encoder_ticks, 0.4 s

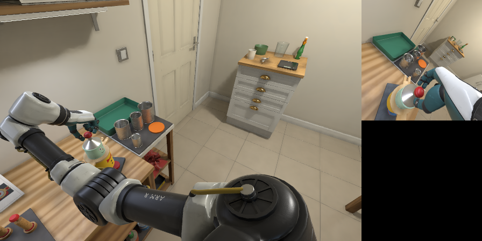R joints 57 -15 55 -47 -104 72, 621 -193 1062, -1 0 -100, 26 -97 0, 33, tips 16 22 125, 24 70 126, 6 70 125, -10 41 61, -22 41 55. Torso joints 397. Base. Head -51 39. Camera 53 -69 1510, 48 -60 -64, -78 -63 1
2700,1877,2669,1514,862,2869,33,16,22,125,24,70,126,6,70,125,-10,41,61,-22,41,55,397,0,0,2048,1468,2493

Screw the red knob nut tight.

2587,1906,2944,1701,982,2363,34,15,22,125,24,71,125,6,72,125,-10,41,65,-22,40,58,397,0,0,2048,1468,2493
